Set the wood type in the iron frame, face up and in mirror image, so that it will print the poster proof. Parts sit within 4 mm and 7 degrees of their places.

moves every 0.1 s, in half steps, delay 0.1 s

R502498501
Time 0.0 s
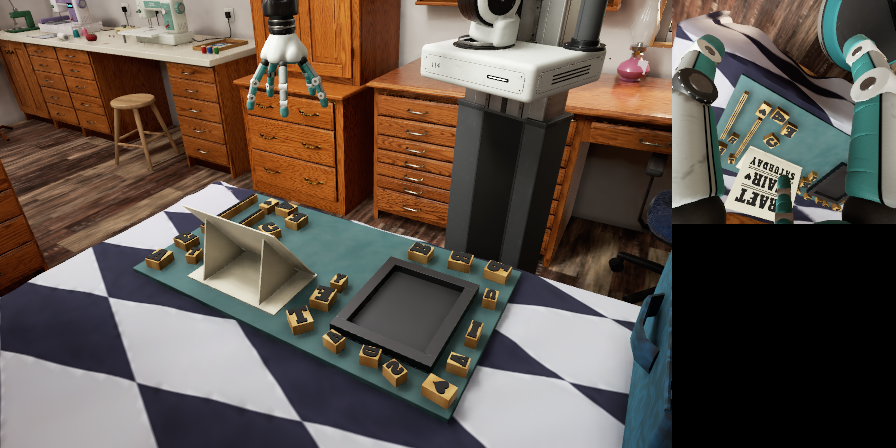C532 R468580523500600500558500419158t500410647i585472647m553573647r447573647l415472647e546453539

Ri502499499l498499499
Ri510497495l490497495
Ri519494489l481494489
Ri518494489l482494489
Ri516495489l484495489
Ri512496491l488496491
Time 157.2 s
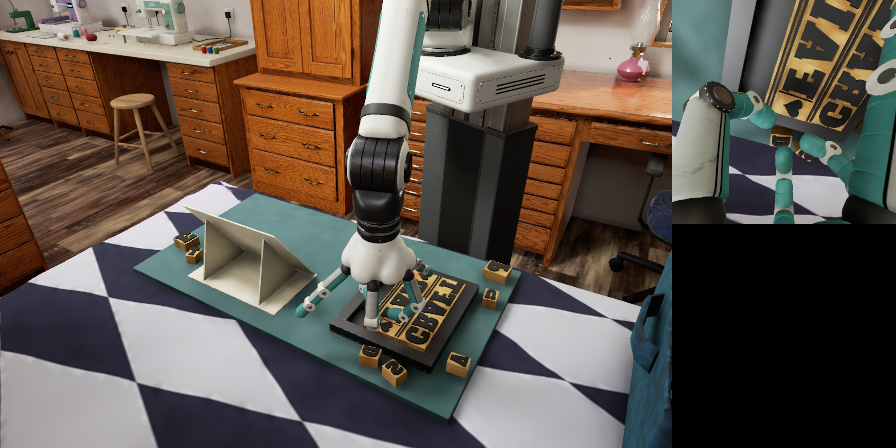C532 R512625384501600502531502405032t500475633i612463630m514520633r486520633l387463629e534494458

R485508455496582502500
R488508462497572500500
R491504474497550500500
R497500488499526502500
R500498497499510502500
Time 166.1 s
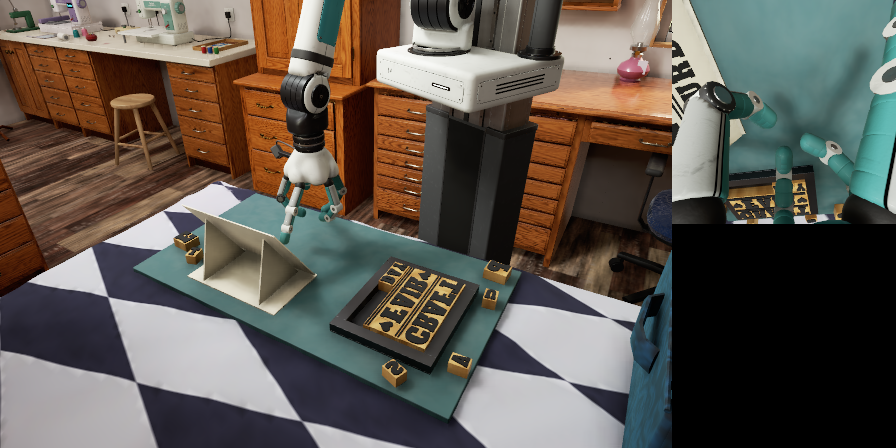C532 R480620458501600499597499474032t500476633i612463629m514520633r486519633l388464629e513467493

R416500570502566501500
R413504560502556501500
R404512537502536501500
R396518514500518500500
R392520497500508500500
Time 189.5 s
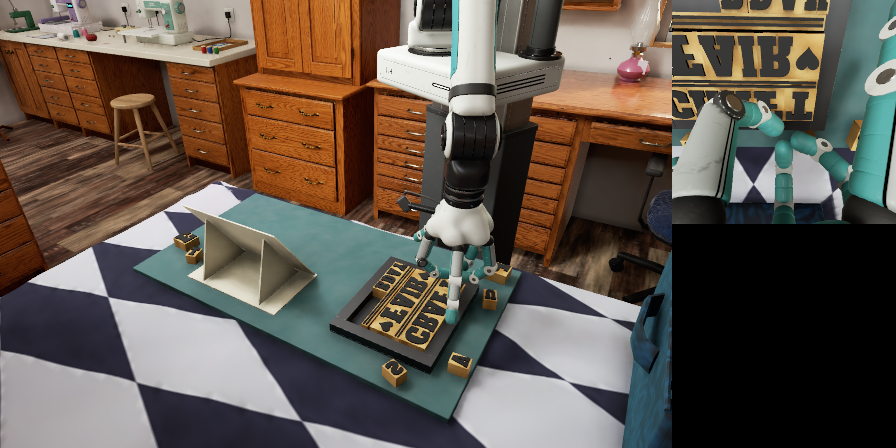C532 R545625406500600500600500507013t500485632i611464630m509512632r491512632l389464631e551478464

R542496500500518500500i504499496
R560498499500528500500i504499496
R568506497500532500500
R562512500500528500500
R542512500500518500500
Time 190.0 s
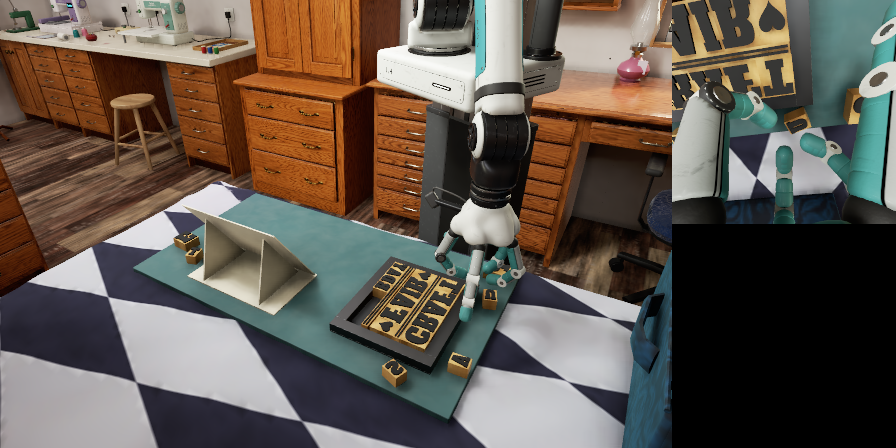C532 R557625405500600500599500488032t500476633i610464632m514520633r486520633l387463629e558478464

R520506502498510499500
R506502502
hold
hold
R502504501500502500500
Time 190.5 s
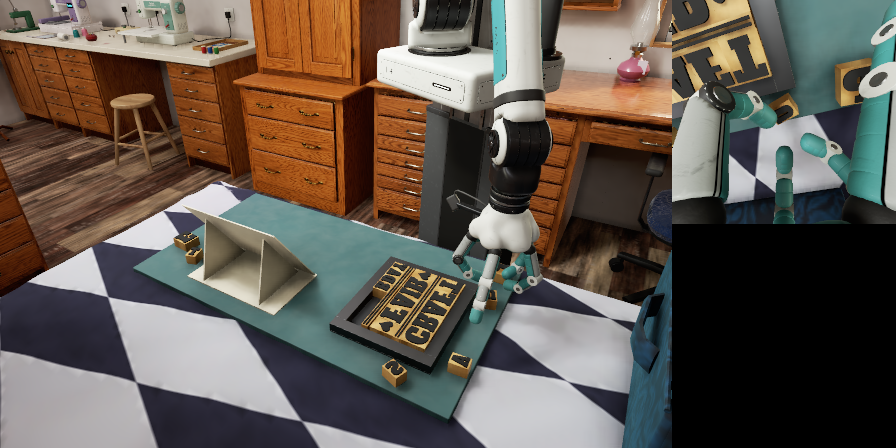C532 R563627405500600500598500479033t500476633i610464632m515520633r486520633l387463629e561480463

R500512503500504500500
R502528504500504500500
R502538504500506500500
R500532503
R499520502t500502500i503499497m499498500r501498500
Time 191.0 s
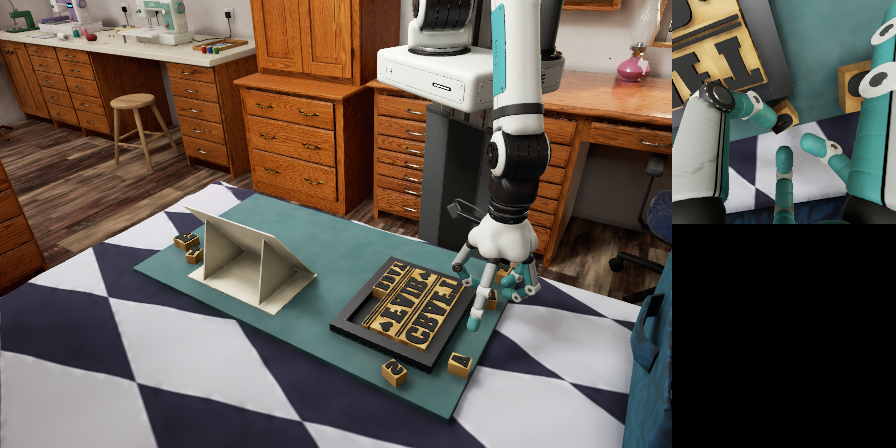C532 R563634405500600500597500475033t500476633i610464632m515520633r486520633l387463629e561485459

R499508502t500506500m497496500r503495500
R500502503t500509500m495493500r505493500
Rt500505500m497496500r503495500
Rm497496500
R500500503t500502498i502499498m499498498r501498498l501500501
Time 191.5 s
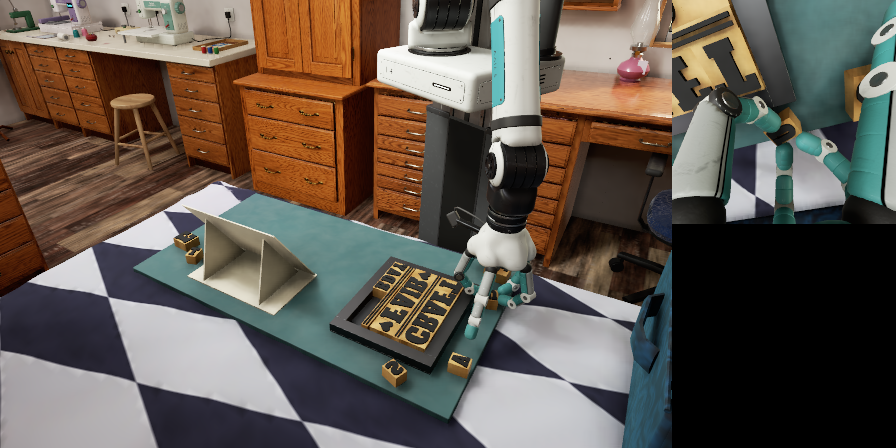C532 R563636405500600500597500475022t500481633i610464632m511516634r489515634l387463629e561486459

Ri499500500m499498497r501497497l505501504
Ri498501502l506502505
R500492503i498501502l506502505
R500482503i499500501l505502504
R496464502500496500500m500498499l505502504
R486450502500490500500i499500501l505502504
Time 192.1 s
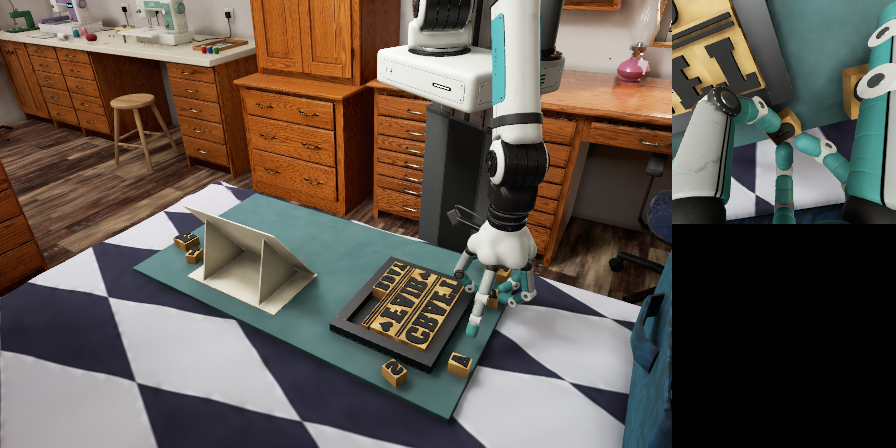C532 R563634405500600500597500475022t500481633i607465635m511516632r489515633l394466635e561483460

R456454503500470500500
R428468505500448500500l504501503
R405480506500432500500
R392488507500424500500
R387496508500420500500
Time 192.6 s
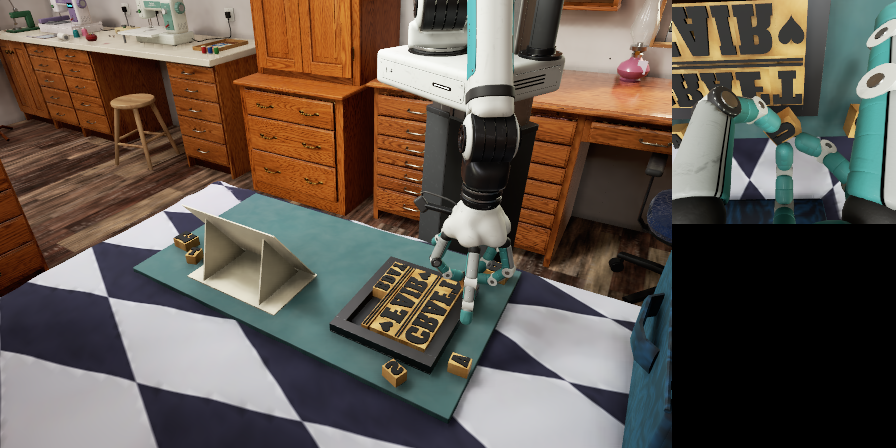C532 R549625406500600500600500509022t500481633i606465636m511516632r489515633l400467639e553478464

R387502508500418500500
R391506508499420502500
R397510507499422502500
R418508505499438502500
R450504504500462503500t500503498m501498500r500497499
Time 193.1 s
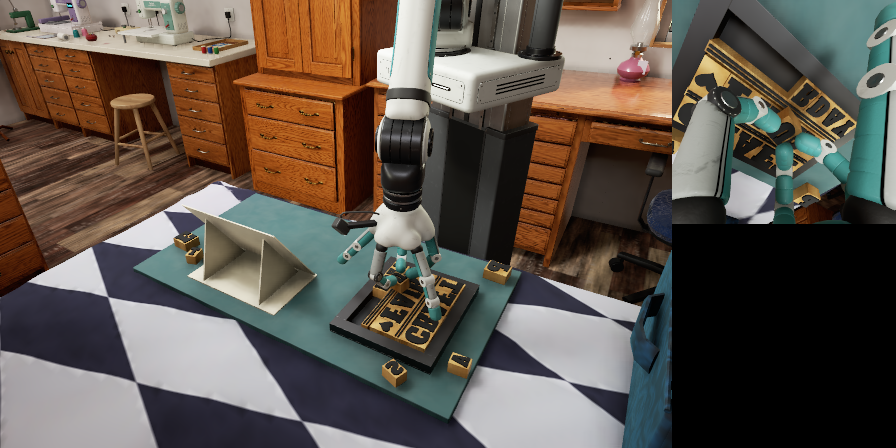C532 R520626407501600500568500573022t500481633i606465636m511516632r489515633l400468639e537481465

R480500503500482503500
R495498504
hold
hold
hold
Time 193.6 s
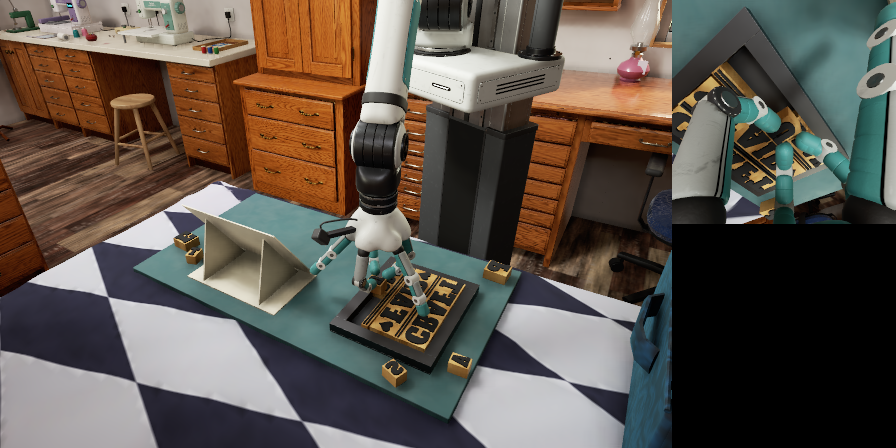C532 R513627408500600500554500584022t500481633i606465636m512515633r489515633l400468639e533482465

hold
R502498501498500503500
R502502501497502505500
R503506502495502507500
R503512502
